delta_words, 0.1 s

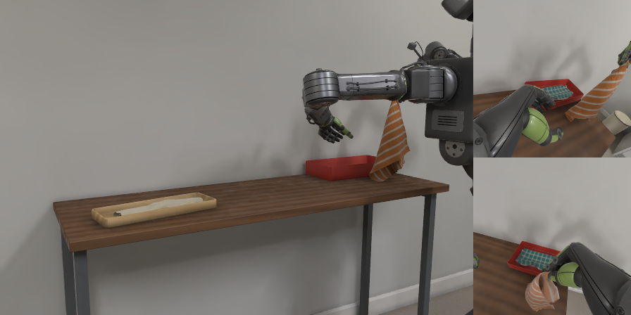R 637 40 1785, -39 89 -23, -38 7 92, 0, tips 15 44 125, 27 49 125, 4 49 126, -13 47 122, -27 49 109. L 403 173 1632, 79 57 21, 26 0 -97, 45, tips 15 -17 124, 21 -77 126, 4 -77 125, -13 -77 122, -28 -79 110. Base. Camera 376, 0 16 99, 100 0 0

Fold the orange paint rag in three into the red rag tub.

R right 1 up 10 away 1 cw 3 tipright 3t503527489i492486494m501493497r500500500l500500500 L right 0 open 1t500500500i500500500m500500500r499500500l500500500 B500500500
